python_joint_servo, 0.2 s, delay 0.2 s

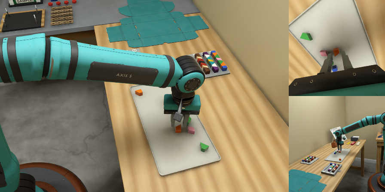R joints 20 3 108 0 68 -72, 632 -213 48, 0 0 -100, -78 62 0, 29. Camera 215 -580 758, 41 55 -73, 80 -60 0
arm.servo_j([0.356, 0.058, 1.884, -0.001, 1.195, -1.256])
arm.gripper.move(0.029)

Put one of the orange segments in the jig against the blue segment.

arm.servo_j([0.356, 0.064, 1.899, -0.001, 1.175, -1.255])
